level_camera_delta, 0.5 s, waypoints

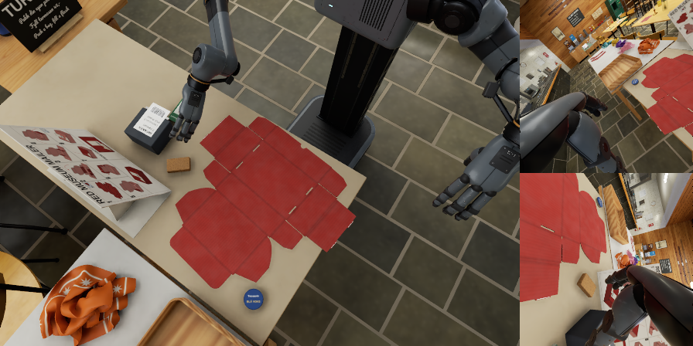R -272 885 512, -55 84 4, -7 0 -100, 96, tips 17 -13 122, 29 106 123, 6 107 125, -18 107 121. L 381 641 213, 0 100 0, 61 0 80, 96, tips 17 13 122, 29 -106 123, 6 -107 125, -18 -107 121. Base. Camera 1821, -4 93 35, 100 4 0

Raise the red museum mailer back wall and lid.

R543529495490559448500t500500500m500500500r500500500 L500500500
